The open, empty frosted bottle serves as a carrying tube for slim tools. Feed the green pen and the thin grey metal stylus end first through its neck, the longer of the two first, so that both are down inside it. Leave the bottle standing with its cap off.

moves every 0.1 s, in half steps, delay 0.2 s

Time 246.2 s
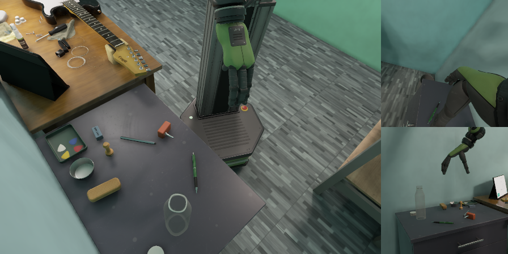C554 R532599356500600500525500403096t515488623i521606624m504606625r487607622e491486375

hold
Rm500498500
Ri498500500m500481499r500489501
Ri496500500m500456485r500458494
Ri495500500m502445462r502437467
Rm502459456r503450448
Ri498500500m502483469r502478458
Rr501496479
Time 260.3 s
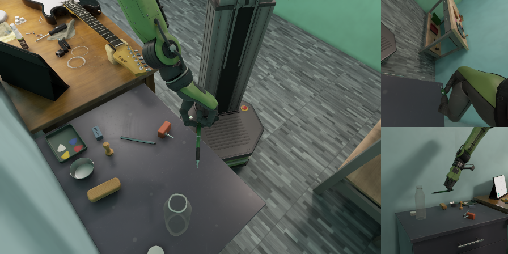C554 R513628341496590456600507504001t518536606i518559608m506544567r490541560e462526395

R500494496500506496500
R497490492498514490500
R499486488497522488500
R499484488498526486500
R499482484497528483500
R501480483497532479500
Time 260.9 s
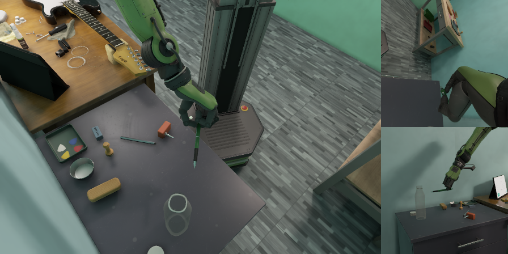C554 R512626339497589455600500492001t518536606i518559608m506544567r490541560e458530400

R501476479497536474500
R500474476498538472500
R501472474496538471500
R504468473495540469500
R505466471494540466500
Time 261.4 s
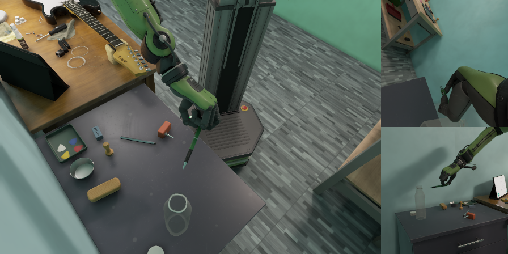C554 R512619333502589454589478461001t518536606i518559608m506544567r490541560e451541411

R501466470494538466500
R499466469494538466500
R499466469494538466500
R498464466493536463500
R497464465493536463500
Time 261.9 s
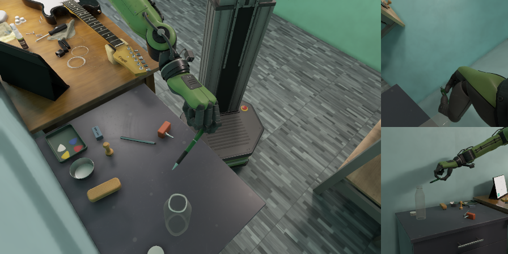C554 R513610325511584447558451435001t518536606i518559608m506544567r490541560e449558420

R492466465495536464500
R492466465495536464500
R490466464496536463500
R489468464496536463500
R484472464498536463500
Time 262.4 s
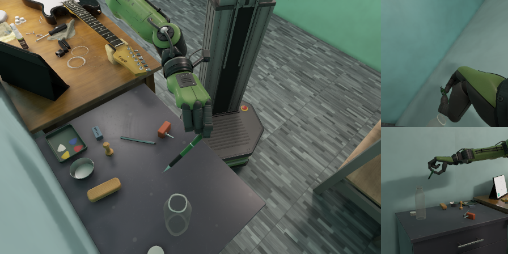C554 R511601316519577439519436425001t518536606i518559608m506544567r490541560e453574422

R484474464498534462500
R484476464500534462500
R482478463500534462500
R482482463503534461500
R481484465504534460500
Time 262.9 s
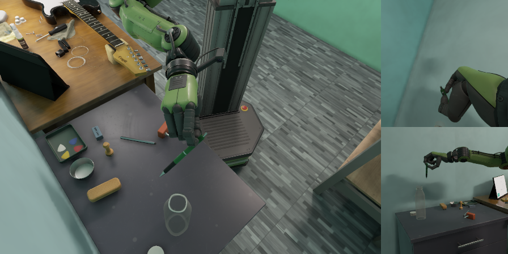C554 R507593307523569431471437428001t518536606i518559608m506544567r490541560e463590419

R483486465506532461500
R482490467506532463500
R485494471507530466500
R487494476507526468500
R490496480506524469500
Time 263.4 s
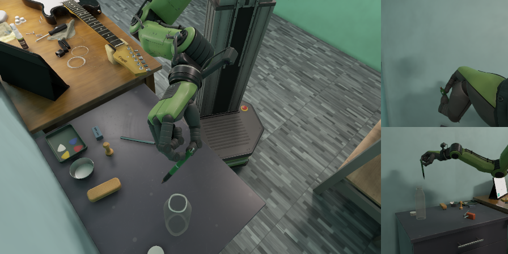C554 R503590297526563426430459441001t518536606i518559608m506544567r490541560e477601408

R491498482507522472500
R493500486507518477500
R497500488506514483500
R500500491505512485500
R501498494503510488500
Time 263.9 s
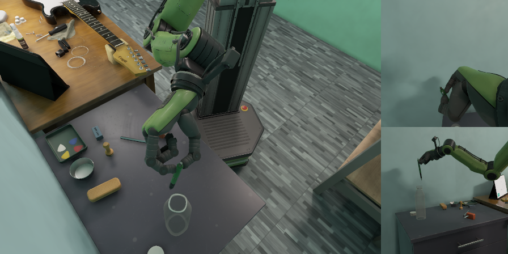C554 R500589291527560425411485456001t518536606i518559608m506544567r490541560e486602399

hold
R500500500501502498500
hold
hold
R502506496497498501500
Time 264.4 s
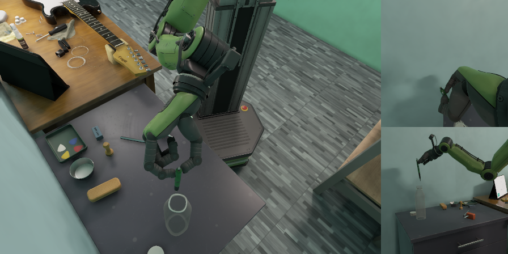C554 R500590290527560425408494462001t518536606i518559608m506544567r490541560e490602396

R503514493496496500500
R503526495494494499500
R503534499492494498500
R500544504490492498500
R498552508490490498500
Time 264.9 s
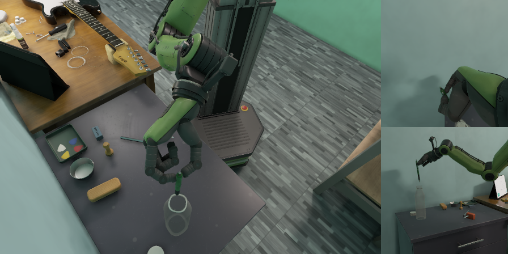C554 R501594289530557424409493459001t518536606i518559608m506544567r490541560e488604399

R498560508495490497500
R498564504496490498500
R499562502498490499500
R502558501500492500500
R502550501500492500500
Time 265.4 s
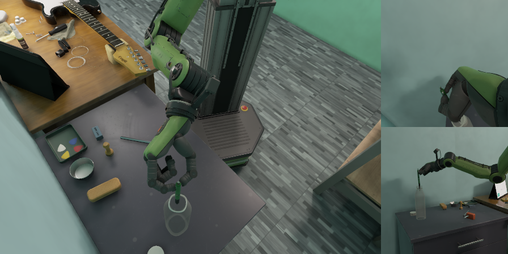C554 R501609290538552424413493451001t518536606i518559608m506544567r490541560e485607408

R500542500500494500500
R500532500500496500500
R500524500
R499514502500498500500
hold
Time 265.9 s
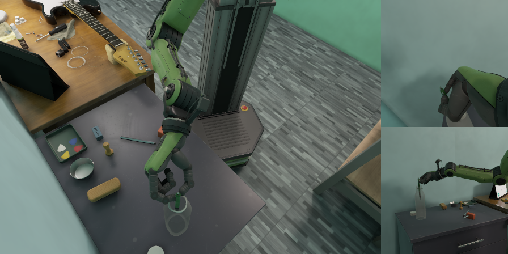C554 R501620290543552426416493446001t518536606i518559608m506544567r490541560e486610411

hold
hold
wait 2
Rt499501500
Rt499500500i500499500
Rt500498500i500502500
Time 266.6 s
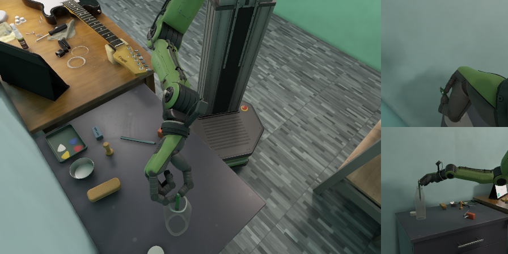C554 R501622290543552426416493446001t518536606i518559608m506544567r490541560e486610411

Rt501497501i500503500
Rt501496501i500504500
Rt500495500i499505500m500500502r500500502
Ri499504500m500500504r500499504
Rt499497500m500500505r500499504
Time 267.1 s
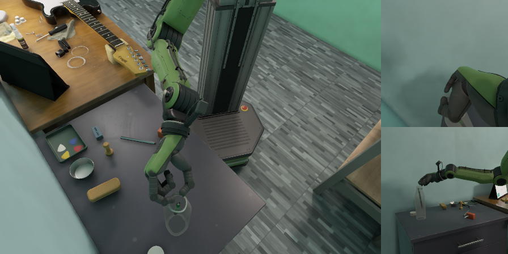C554 R501621290543552426416493446006t518532607i518562608m506544567r490541560e486610411

Rt500498500m500500504r500500503
Rt500499500m500500503r500500502
Rr500500502
hold
hold
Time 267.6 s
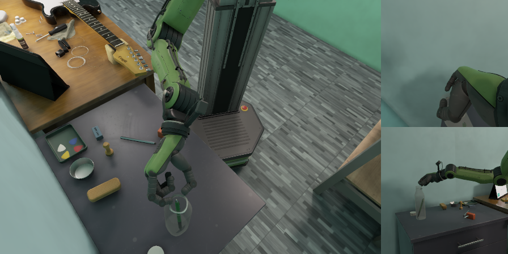C554 R501621290543552426416493446012t517528606i517566608m506543573r490540565e486610411

hold
hold
hold
R496492509502500505500
R489488519503498512500
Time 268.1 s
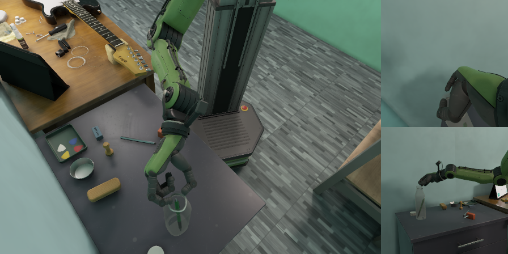C554 R501621290543552426416493446012t517528606i517566608m506543574r490540566e486610411

R481492531507496519500
R478502541509496524500
R475510548511494528500
R472518555512492530500
R468524562515488534500
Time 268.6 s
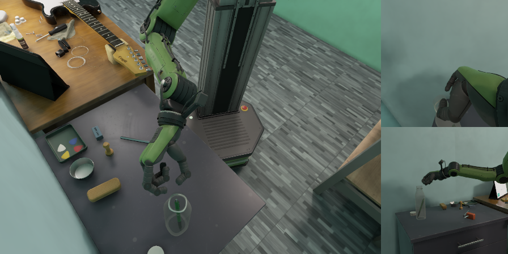C554 R496621298536562430420483443012t517528606i517566608m506543574r490540566e477606417

R465532570518486537500
R461540572522486537500
R458546573523484535500
R455552572526484534500
R453554571527484533500
